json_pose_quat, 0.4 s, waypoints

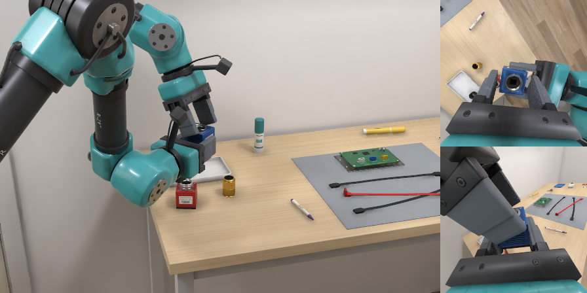R 639 -33 995, 92 40 -1, 40 -92 0, 45. L 640 -30 1036, 17 -38 -91, -92 -40 0, 56. Camera 17 -1018 1555, 51 74 -44, 83 -57 0
{"right": {"position": [0.639, -0.033, 0.995], "rotation": [0.142, -0.697, -0.146, -0.688], "gripper": 0.045}, "left": {"position": [0.640, -0.030, 1.036], "rotation": [0.118, 0.818, -0.533, 0.179], "gripper": 0.056}}

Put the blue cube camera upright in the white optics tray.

{"right": {"rotation": [0.143, -0.694, -0.148, -0.690], "gripper": 0.035}, "left": {"position": [0.641, -0.031, 1.022], "rotation": [0.117, 0.821, -0.530, 0.175], "gripper": 0.055}}
